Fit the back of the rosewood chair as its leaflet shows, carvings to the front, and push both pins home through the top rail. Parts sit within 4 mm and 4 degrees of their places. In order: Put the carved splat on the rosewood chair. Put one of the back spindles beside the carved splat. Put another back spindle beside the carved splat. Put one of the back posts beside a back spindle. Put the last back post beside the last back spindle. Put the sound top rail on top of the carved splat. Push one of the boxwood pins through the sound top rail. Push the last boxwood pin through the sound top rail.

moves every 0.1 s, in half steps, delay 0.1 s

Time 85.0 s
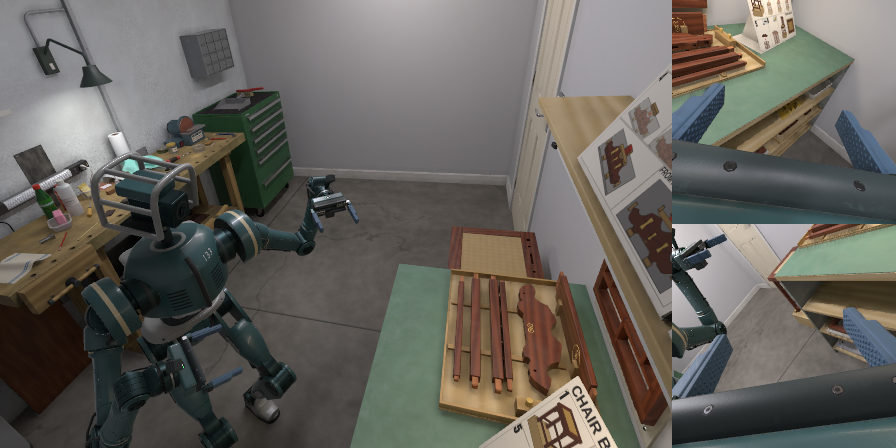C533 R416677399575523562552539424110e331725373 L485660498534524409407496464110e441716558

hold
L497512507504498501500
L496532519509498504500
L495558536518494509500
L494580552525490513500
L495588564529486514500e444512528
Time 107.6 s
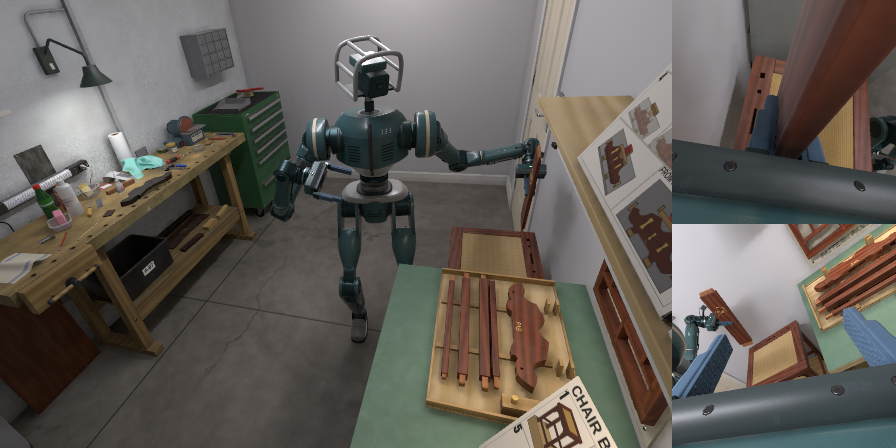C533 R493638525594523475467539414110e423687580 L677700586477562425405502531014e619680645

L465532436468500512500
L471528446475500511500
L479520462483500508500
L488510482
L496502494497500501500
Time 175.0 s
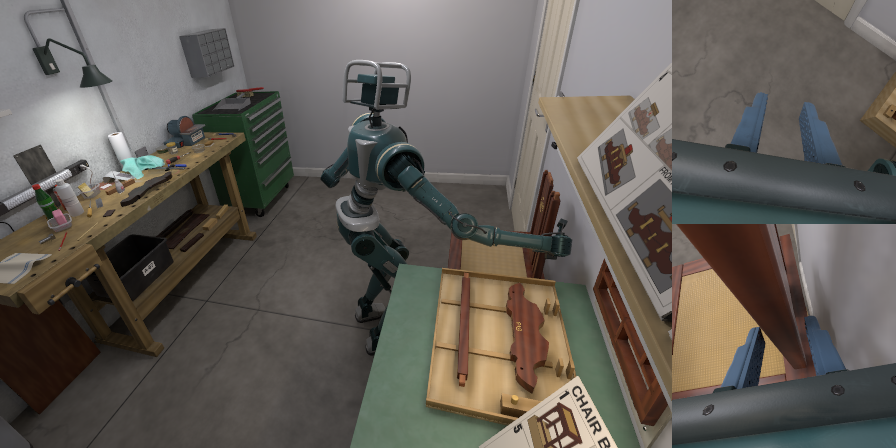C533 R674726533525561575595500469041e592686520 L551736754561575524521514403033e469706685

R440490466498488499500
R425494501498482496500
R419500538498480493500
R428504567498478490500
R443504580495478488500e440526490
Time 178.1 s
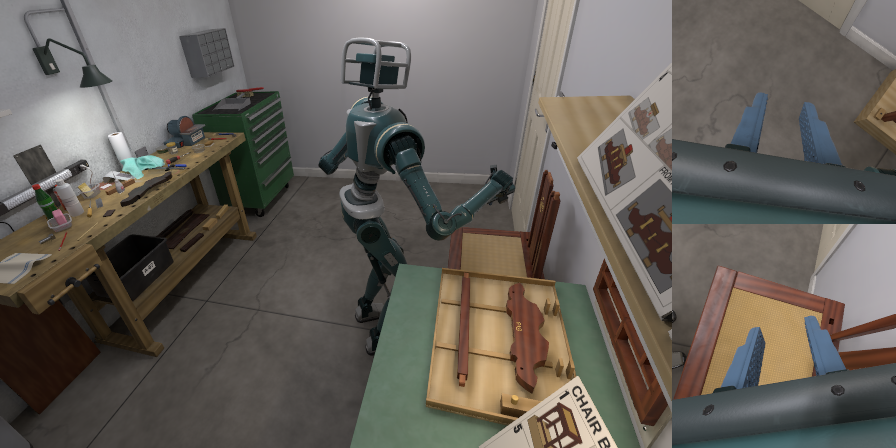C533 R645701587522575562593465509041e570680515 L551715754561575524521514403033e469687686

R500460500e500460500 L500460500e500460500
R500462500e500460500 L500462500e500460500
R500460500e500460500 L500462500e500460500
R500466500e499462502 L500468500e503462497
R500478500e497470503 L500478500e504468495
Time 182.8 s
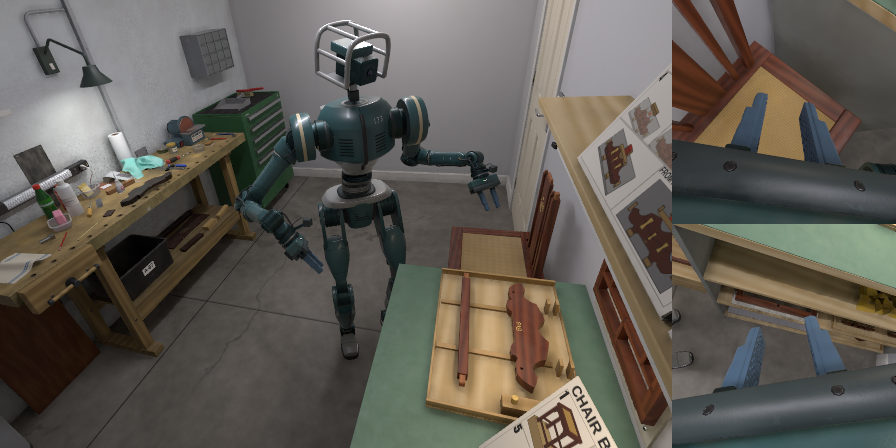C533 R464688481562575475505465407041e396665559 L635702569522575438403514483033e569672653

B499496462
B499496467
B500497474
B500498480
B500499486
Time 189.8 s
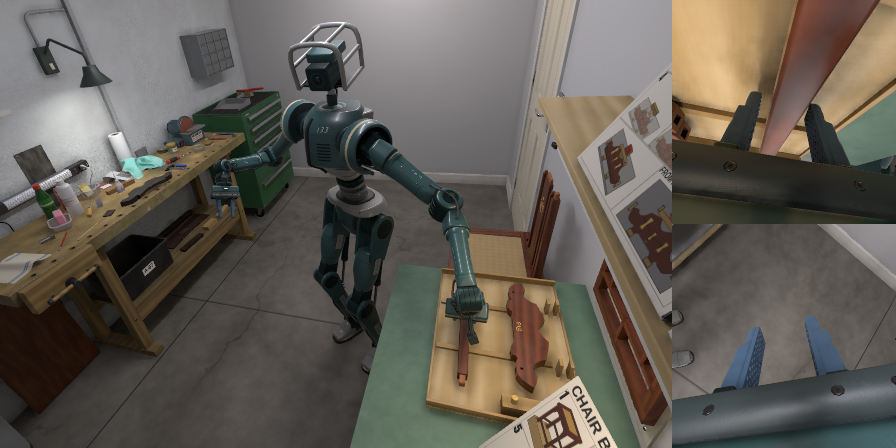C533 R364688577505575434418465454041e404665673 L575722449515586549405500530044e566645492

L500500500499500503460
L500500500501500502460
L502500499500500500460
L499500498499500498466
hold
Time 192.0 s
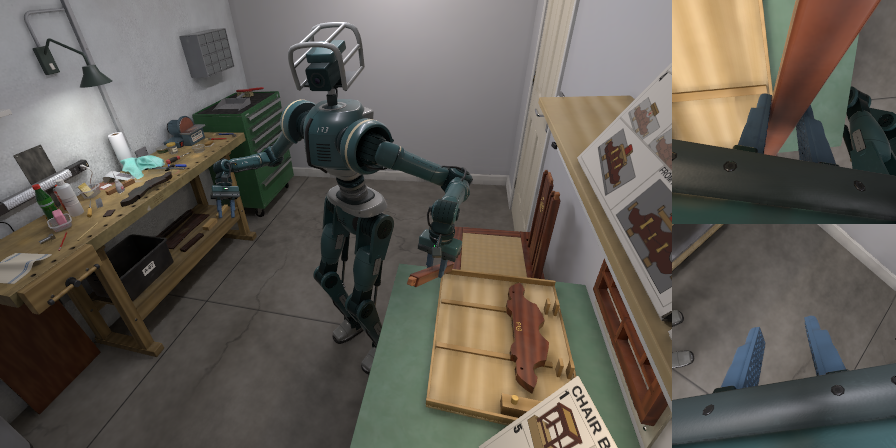C533 R364688577505575434418465454041e404665673 L554686465491600501419492558026e585647533

L482478533483520515500
L492488521489514510500
L495494509496508506500
L499496503499502503500
hold
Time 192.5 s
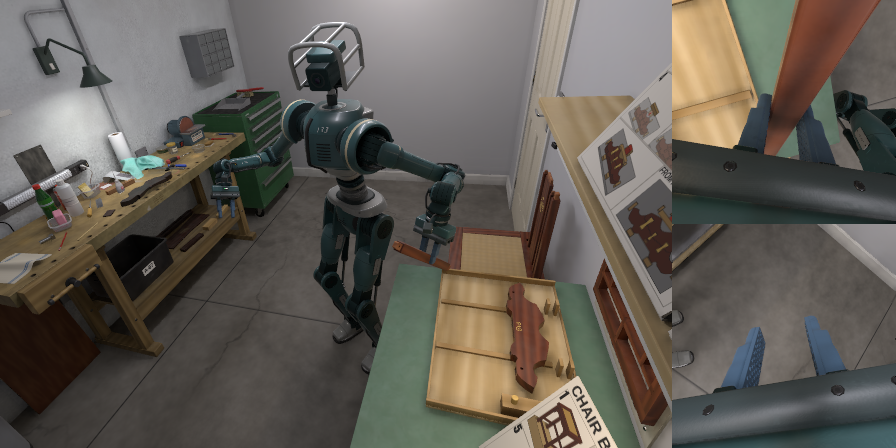C533 R364688577505575434418465454041e404665673 L550681473480597489429493571026e583651546

hold
hold
B497500505
B491500514
B484501526
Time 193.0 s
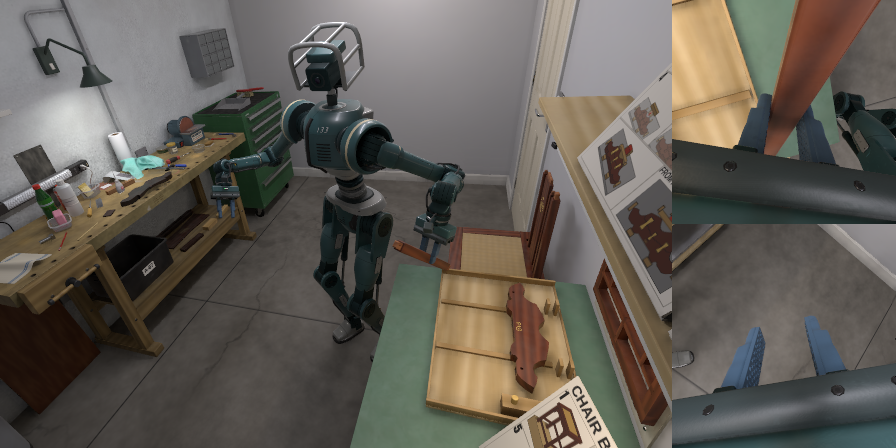C533 R364689576505575434418465454041e404665672 L551681473480597489429493570026e584651547

B478501536
B472500546
B467500555
B462500562
B459499568
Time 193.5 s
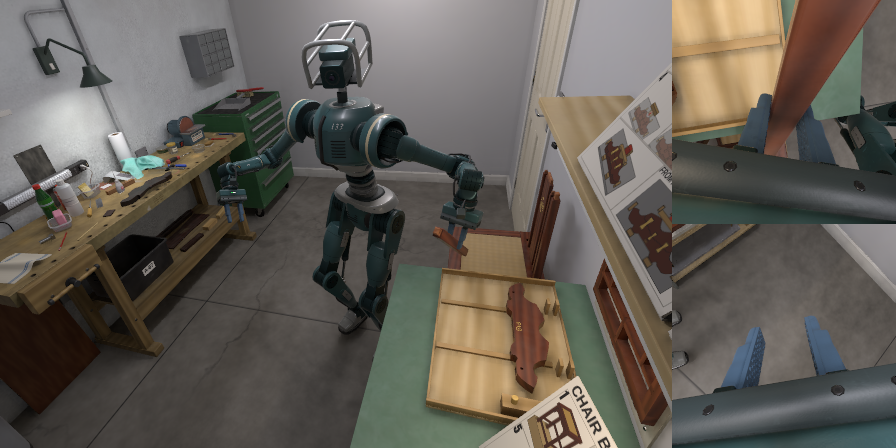C533 R378689565515575436426465442041e403665666 L578681491482597486419493559026e600651568

B456499573
B454499577
B452499578
B452499579
B453499578
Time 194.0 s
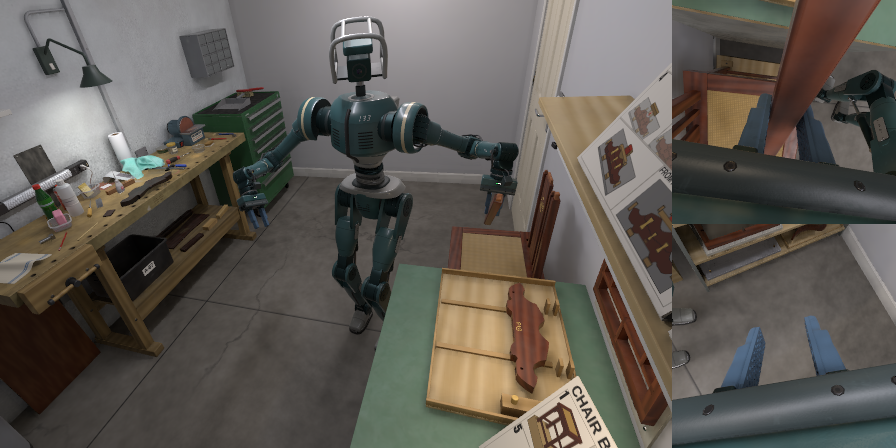C533 R409688551532575442445465424041e405665655 L622681535486597482406493534026e621651615

B455499574
B458499570
B461499565
B466499557
B471500548
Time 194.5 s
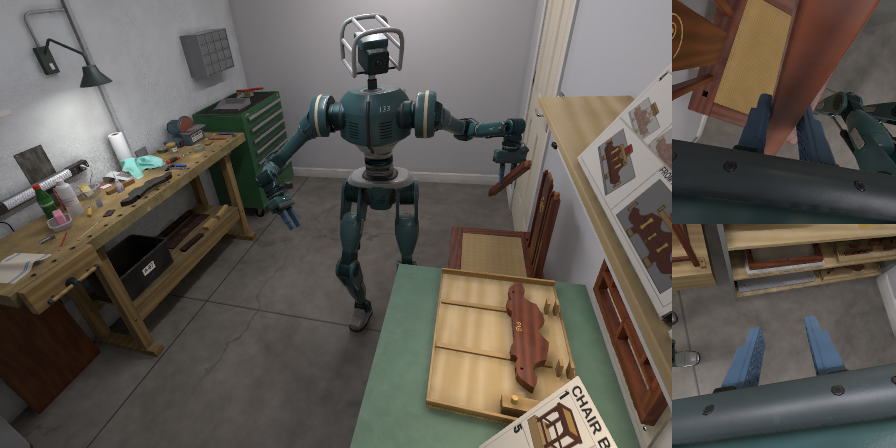C533 R442688546546575453468465412041e410665645 L651681588491597478401493508026e629651665

B477501538
B483501528
B489500519
hold
hold
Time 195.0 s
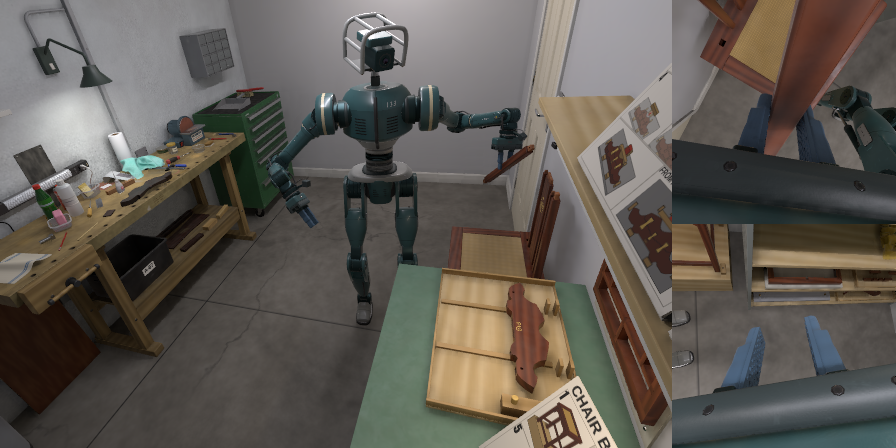C533 R458688547552575460480465409041e413665641 L660681617494597478400493494026e627651690

hold
hold
hold
hold
hold
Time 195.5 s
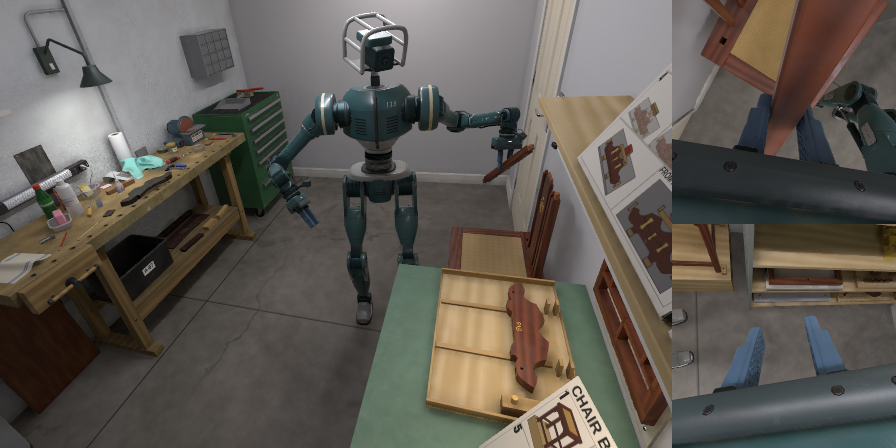C533 R458688547552575460480465409041e413665640 L660681617494597478400493494026e627651690

L500500500
R500510500e500510500 L500508500e500510500
R500526500e500526500 L500524500e500526500
R500542500e500540500 L500540500e500538500
R500550500e501544503 L500548500e497544501
R500550500e501544503 L500548500e497544501
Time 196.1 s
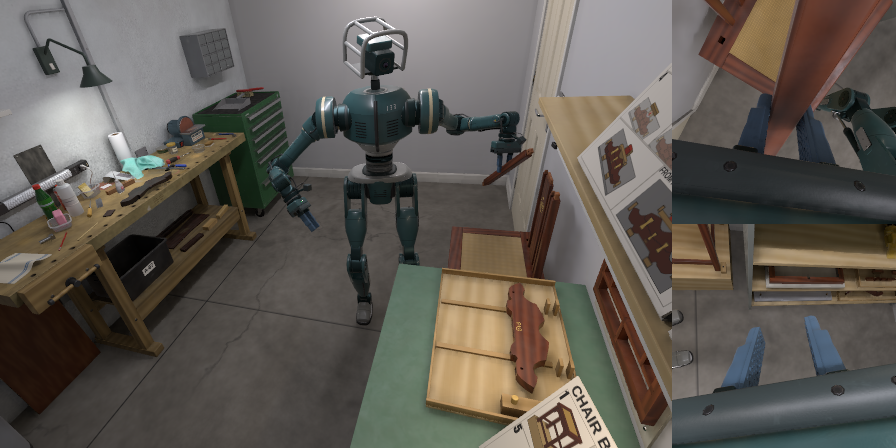C533 R458694547552575460480465409041e413670641 L660686617494597478400493494026e627655690

R500544500e502542501 L500542500e498542499
R500536500e500538500 L500536500e500538500
R500524500e496534498 L500524500e504534500
R500510500e497520497 Le504520500
hold
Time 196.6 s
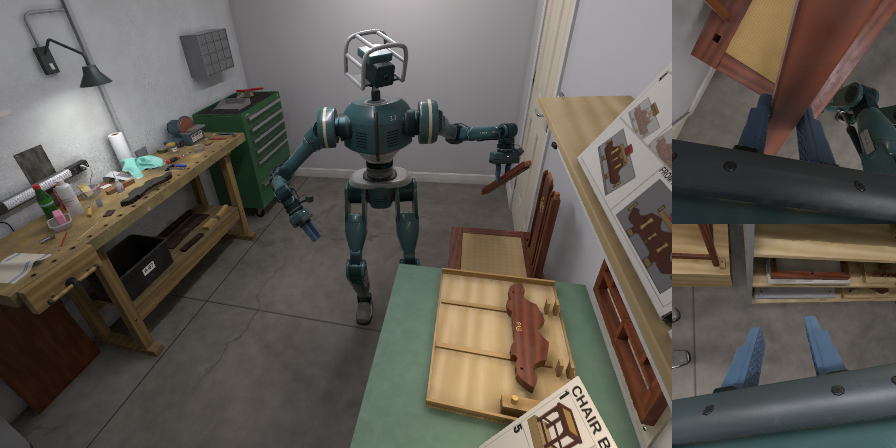C533 R458705547552575460480465409041e413681641 L660697617494597478400493494026e627666690

hold
hold
hold
L505502498494502499500
L511506496487506501500
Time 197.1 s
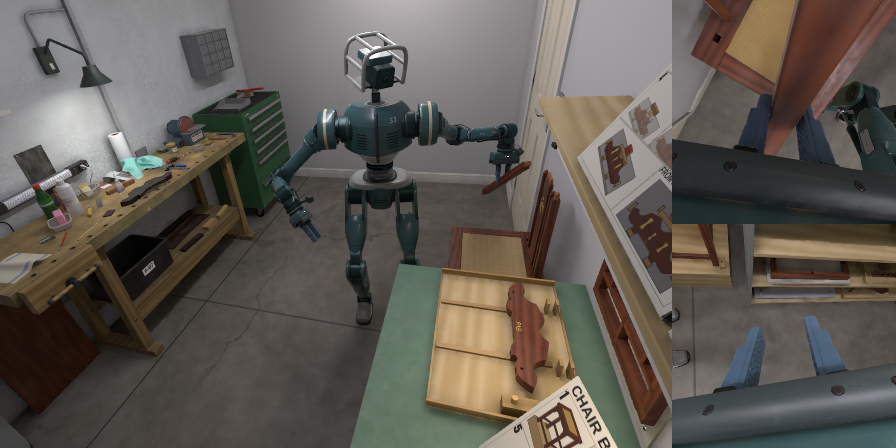C533 R458705547552575460480465409041e413681640 L660697617495597477400493494026e627667690

L518510493478508501500
L524514489471510501500e472542488
L529516488469512502500e471556477
L528516486467512501500e476548474
L528516486467512501500e483534479
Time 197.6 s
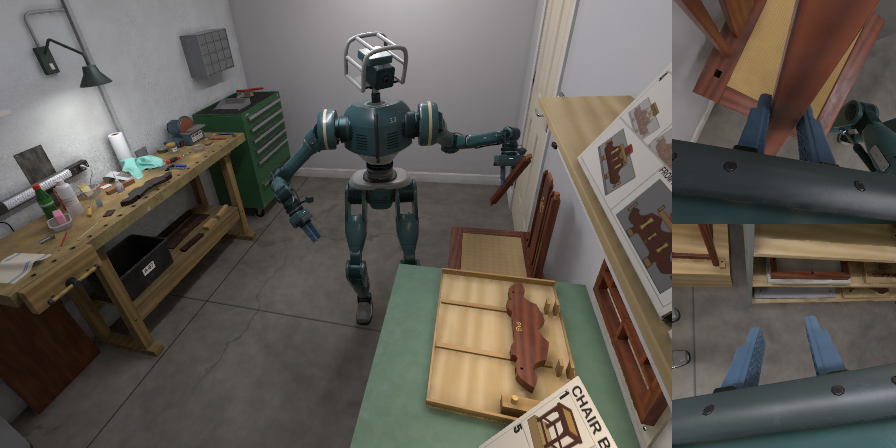C533 R458705547552575460480465409041e413681640 L666701614490589455401492506026e621676688

L530516487467512501500
L532516487469512502500
L529516488470512500500
L529514488468512499500e506512481
L528514490467512501500e511510479
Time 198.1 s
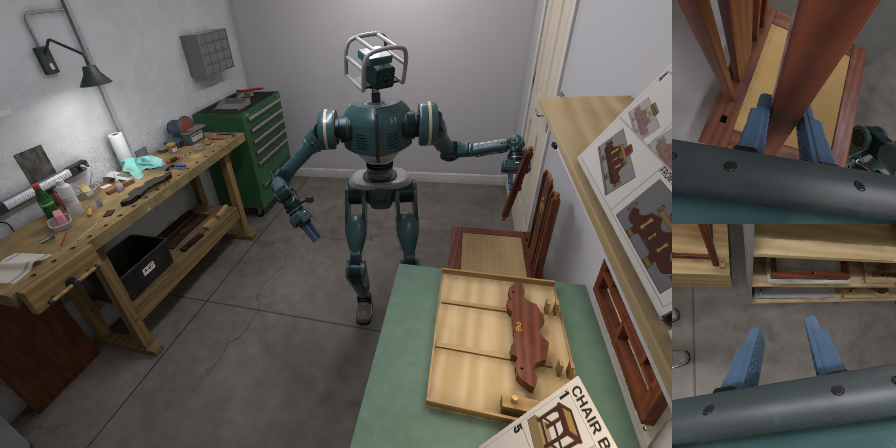C533 R458705547552575460480465409041e413681640 L674706611483571432402495520026e619683682

L528514490469512502500
L525514491471510501500
L519508495480508502500
L512504497487506501500
L505502498
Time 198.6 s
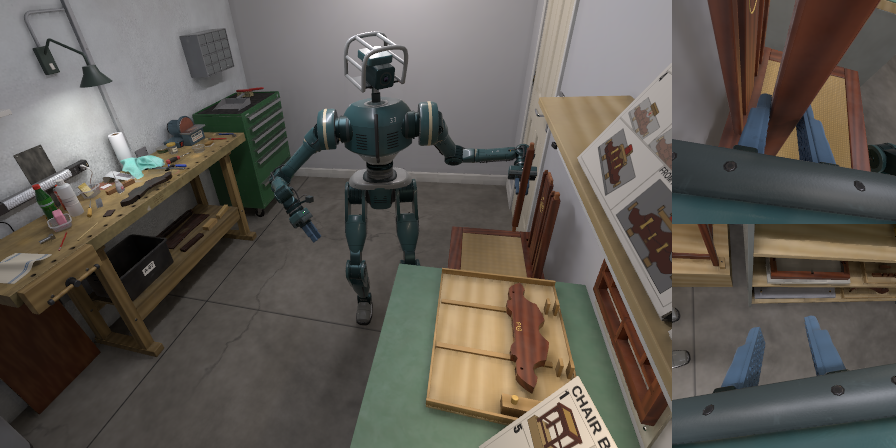C533 R458705547552575460480465409041e413681640 L680709609474552418404499530026e623686675

L500502500497500501500
hold
hold
L519502495
L539508491501500498500
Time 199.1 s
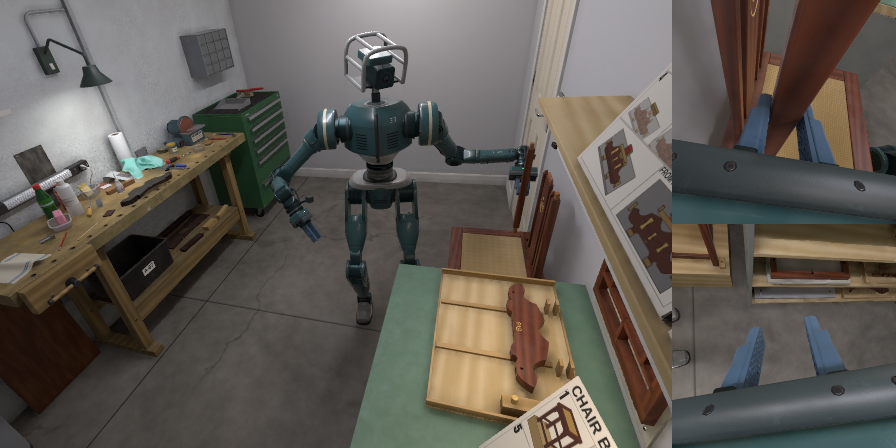C533 R458705547552575460480465409041e413681640 L681710608474550417405500530026e624687674

L560514482
L568520479
L550526485501498498500
L527528492
R497500501 L510518498
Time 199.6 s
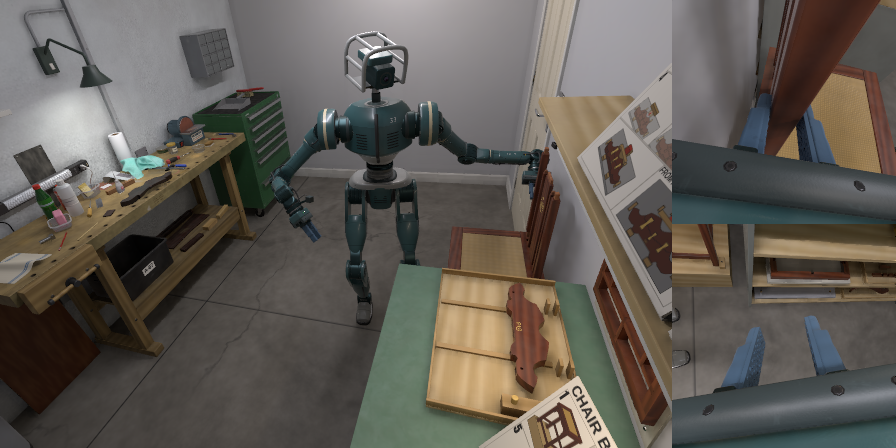C533 R458705547552575460480465409041e413681641 L695716604474551418405500530026e636682666

hold
hold
hold
L499500502
L497502501
L497504501
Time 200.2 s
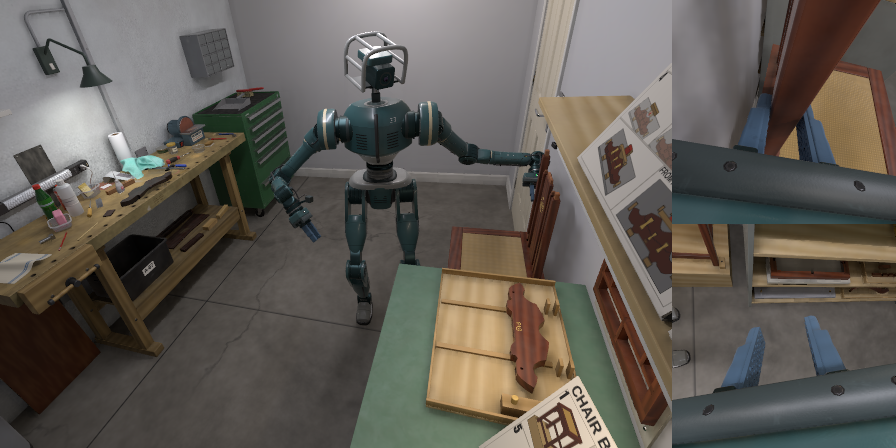C533 R458705547552575460480465409041e413681641 L696717604475551418405501530026e637682664

L497506501
L499510502
L500512500
L500510500
L500508500
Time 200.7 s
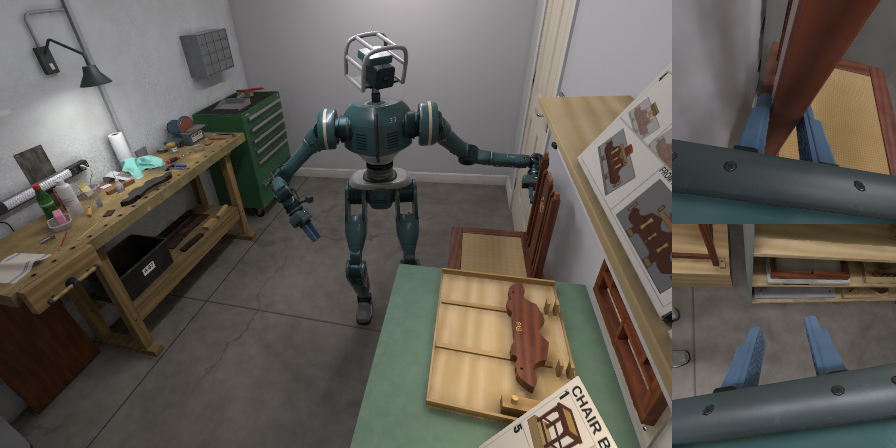C533 R458705547552575460480465409041e413681641 L695720604475551417405501530026e636682664

L500510500
L500510500
L500510500
L500510500
L500510500
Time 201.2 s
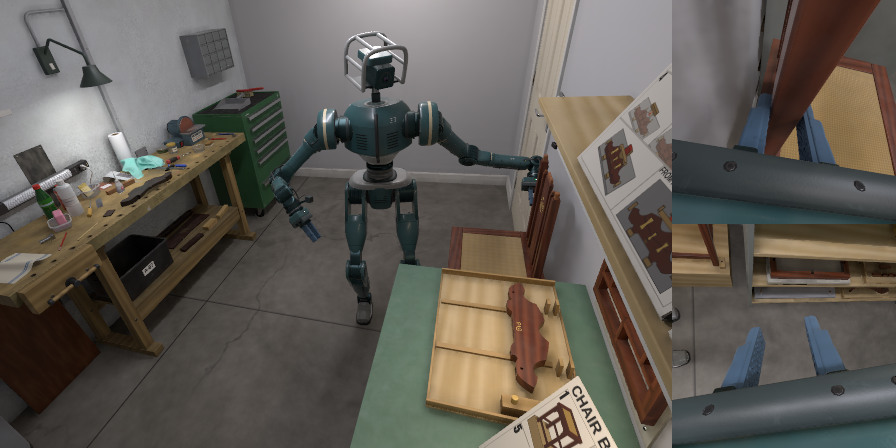C533 R458705547552575460480465409041e413681641 L695723604475550417405501530026e637683663

L499510502
L499510502
L500510500
L502510501
L502510501
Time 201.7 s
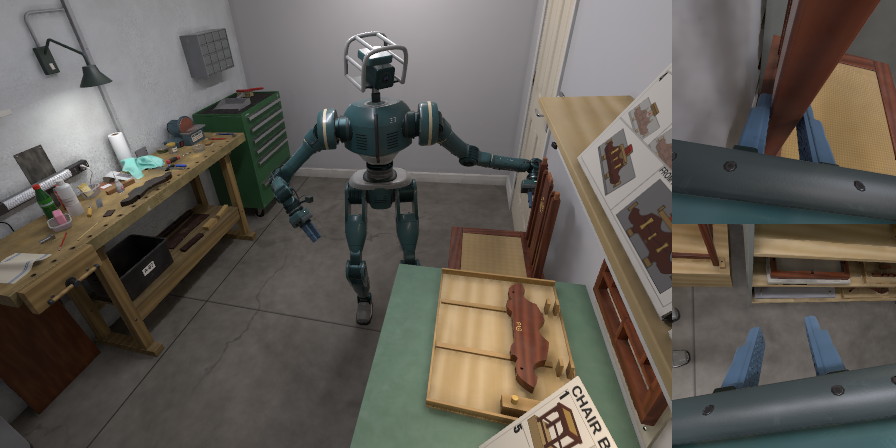C533 R458705547552575460480465409041e413681641 L695726604475550417405501530026e637683662

L500510500
L500510500
L500512500
L499516502
L500500500
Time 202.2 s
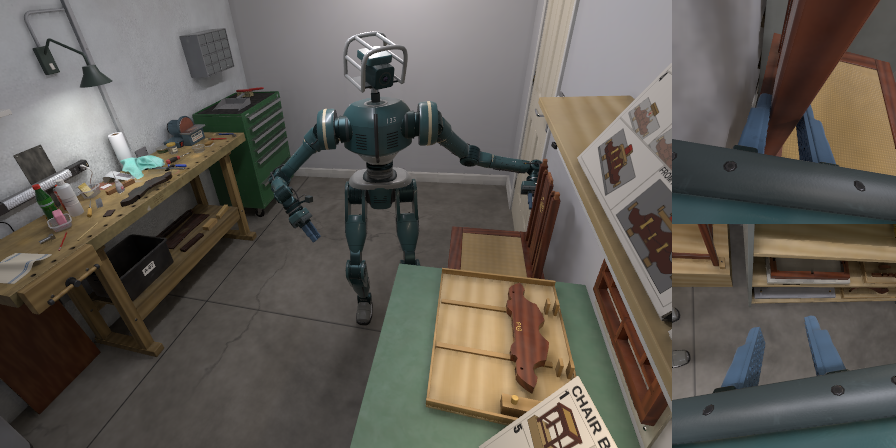C533 R458705547553575460480465409041e413681641 L695727604474550417405501530026e638683661

hold
hold
hold
hold
hold
L500502500500500500515
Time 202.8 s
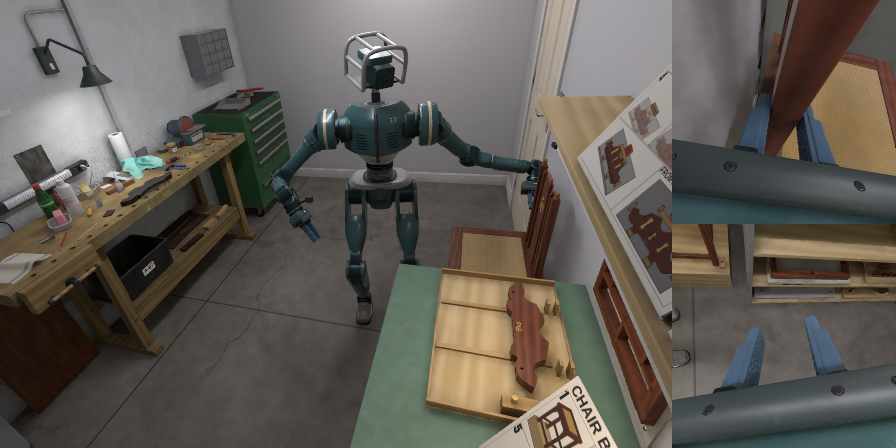C533 R458705547552575460480465409041e413681641 L695727604475550417405501530026e637683661

hold
hold
hold
hold
hold
L505496518
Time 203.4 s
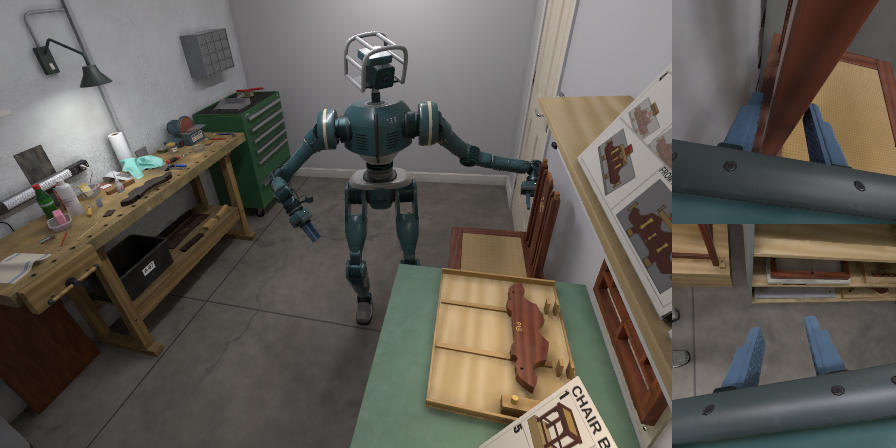C533 R458705547552575460480465409041e413681641 L695728604475550417405501530041e637683661

L508490538
L501478557503500497500
L488466564504498495500
L464454554504496491500
L440448537503496488540e417518571
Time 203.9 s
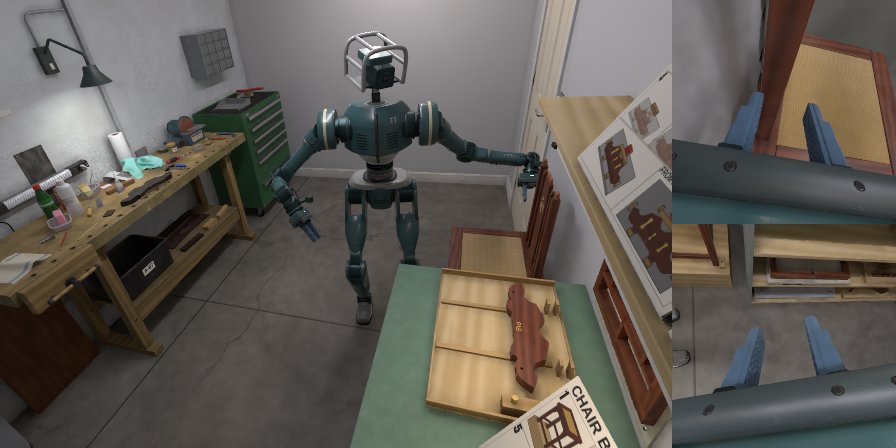C533 R458705547552575460480465409041e413681641 L694722617477553418404503529041e635681668

L427446512504492486540e407522560
L425450492508488486540e407520549
L430458465511486485533
L438468443513486486500
L451480427514486488500
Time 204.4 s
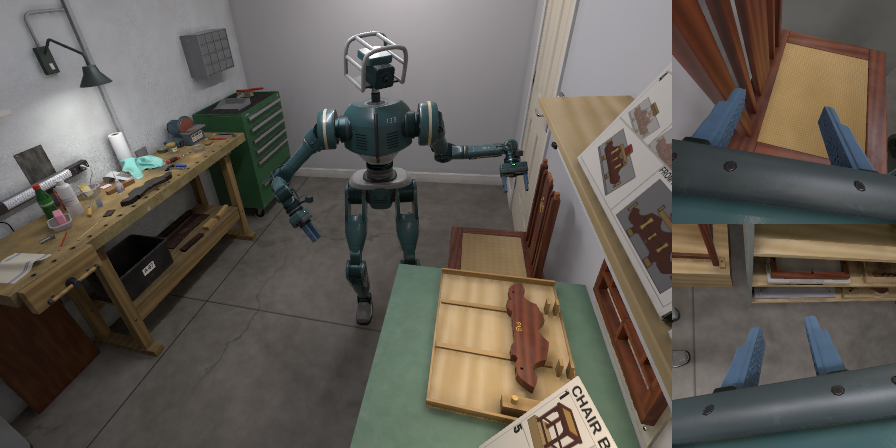C533 R458705547552575460480465409041e413681641 L676709615494562422403514519077e612685684

L465488424512486492500
L479494439509488495500
L490498458508492497500e506510485
L496500479
L499500493
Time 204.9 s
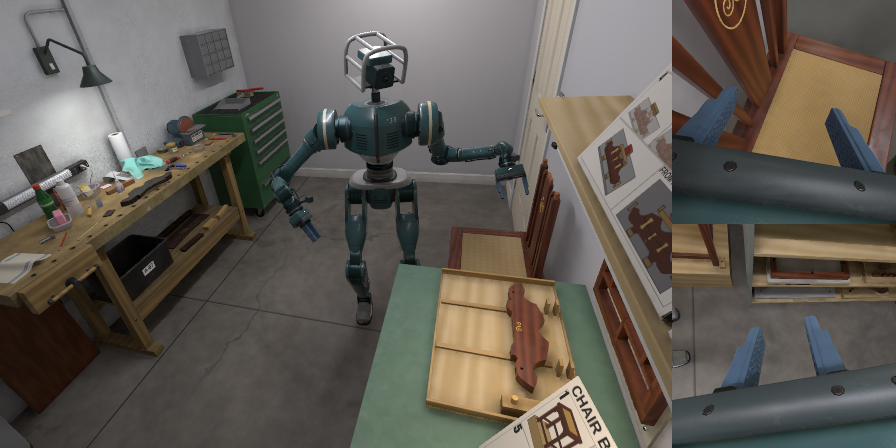C533 R458705547552575460480465409041e413681641 L669707599505570428402519511088e609688683

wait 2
B502499499
B508497498
B516493495
B525488493
B534484490
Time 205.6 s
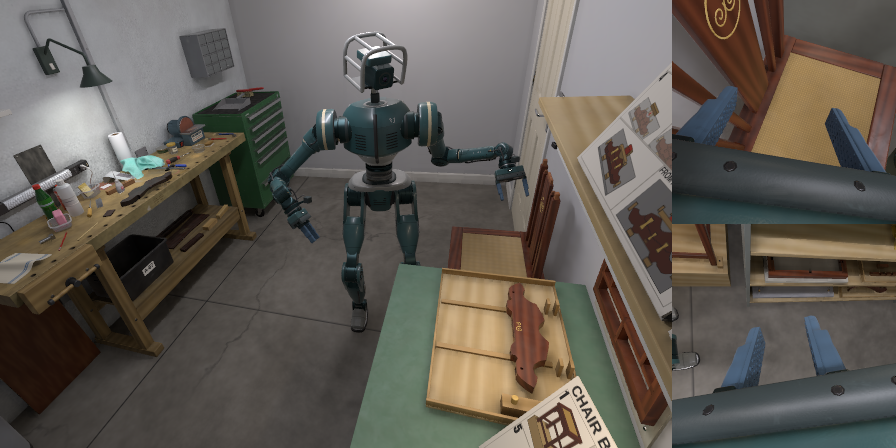C533 R456705544552575459479465409041e411681638 L667707595505570428402519512088e608688679

B541481488
B547479486
B552476484
B557474483
B560472482
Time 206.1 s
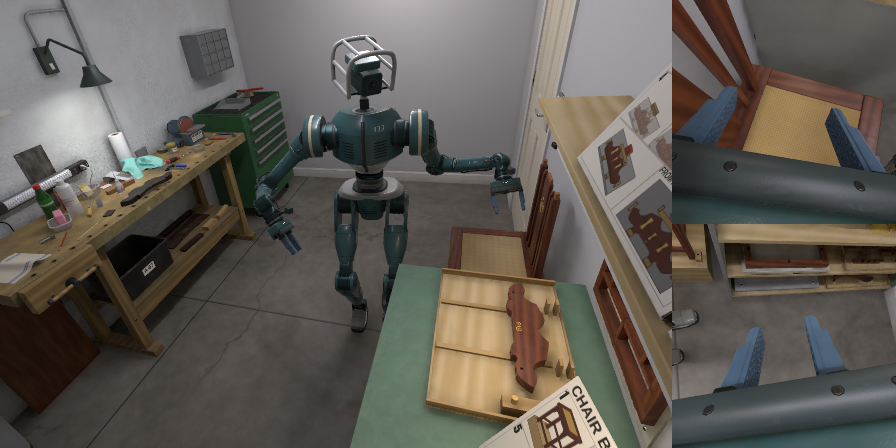C533 R437705527550575457475465410041e398681623 L651707567501570428403519516088e596688653

B562471481
B563471481
B562472482
B560472482
B557473483
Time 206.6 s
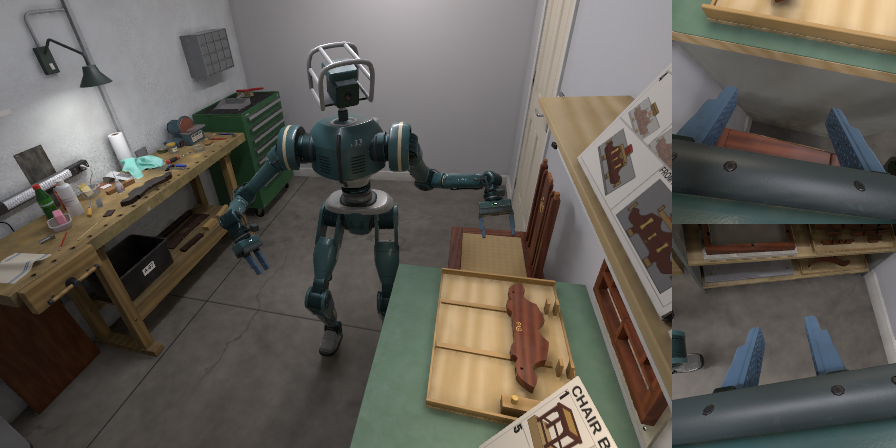C533 R409705502547575454469465412041e376681600 L625707527496570428405519523088e576688617

L500498500 B553475484
B548478485
B542481487
B535484490
B527487492
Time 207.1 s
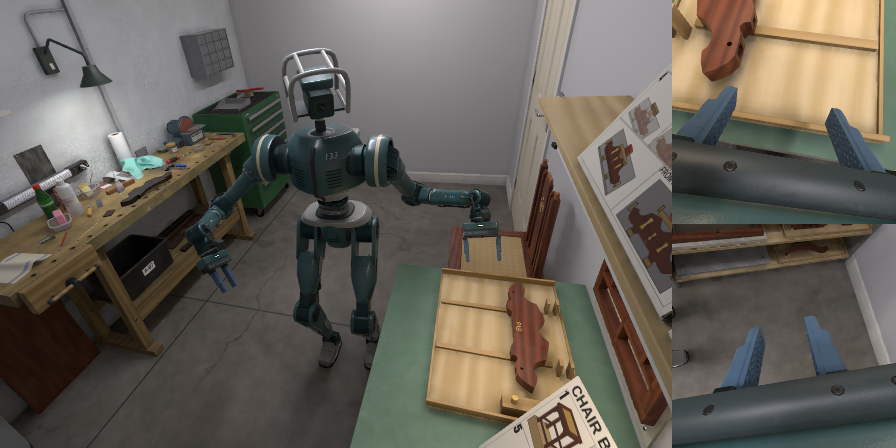C533 R384705483544575451463465414041e357681583 L601707496492570429406519529088e558688589

B519491494
B511495497
hold
hold
hold
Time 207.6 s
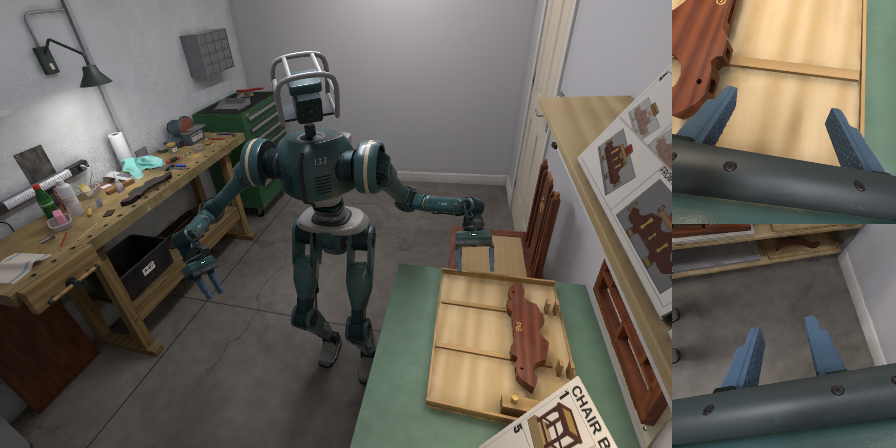C533 R376705477543575450462465414041e351681578 L593707486491570429407519530088e551688579

hold
hold
L500506482505498497500
L500514461511496494500
L501520435519494490500
